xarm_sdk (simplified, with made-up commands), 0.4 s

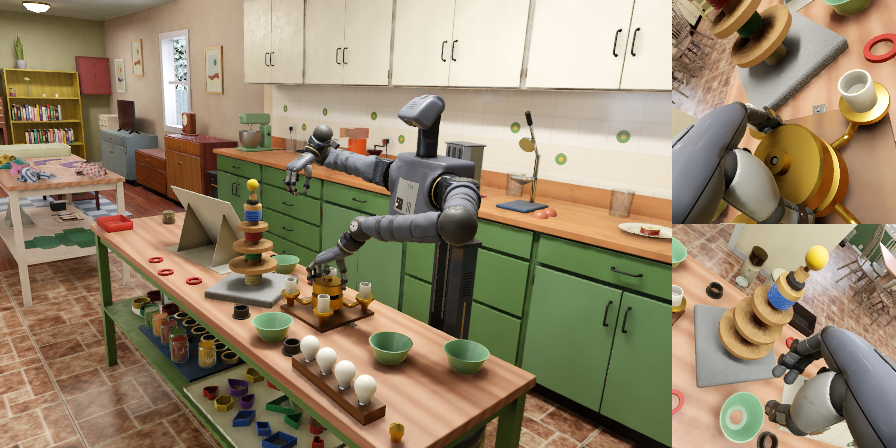R 429 -210 321, 0 0 -100, 98 21 0, 25, tips 15 27 125, 24 66 125, 6 67 125, -10 41 66, -22 39 59. L 450 110 95, 0 -2 -100, -67 74 -2, 87, tips 15 4 124, 24 -98 125, 6 -99 125, -11 -43 56, -22 -42 51. Base. Camera 1037 1418 663, -41 -88 -26, -91 41 3
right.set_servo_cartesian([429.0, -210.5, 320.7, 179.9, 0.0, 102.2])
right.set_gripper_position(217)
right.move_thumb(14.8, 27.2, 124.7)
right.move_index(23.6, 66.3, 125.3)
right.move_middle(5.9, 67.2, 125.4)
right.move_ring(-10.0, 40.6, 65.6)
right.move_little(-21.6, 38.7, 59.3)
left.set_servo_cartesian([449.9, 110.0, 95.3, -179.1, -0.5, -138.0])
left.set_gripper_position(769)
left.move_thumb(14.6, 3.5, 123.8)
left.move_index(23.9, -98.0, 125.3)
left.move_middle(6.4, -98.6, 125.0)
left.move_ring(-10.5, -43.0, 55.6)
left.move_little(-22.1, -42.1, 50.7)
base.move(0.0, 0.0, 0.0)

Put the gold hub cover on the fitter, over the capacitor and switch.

right.set_servo_cartesian([428.9, -210.4, 320.7, 179.9, 0.0, 102.2])
right.set_gripper_position(216)
right.move_thumb(14.9, 27.5, 124.8)
right.move_index(23.5, 66.4, 125.3)
right.move_ring(-10.0, 40.5, 65.3)
right.move_little(-21.3, 38.7, 59.4)
left.set_servo_cartesian([449.8, 110.4, 86.2, -179.1, -0.5, -138.0])
left.set_gripper_position(640)
left.move_thumb(15.3, -11.7, 125.0)
left.move_index(22.9, -88.7, 126.8)
left.move_middle(6.5, -91.9, 125.3)
left.move_ring(-10.7, -43.3, 55.2)
left.move_little(-21.4, -41.3, 51.5)
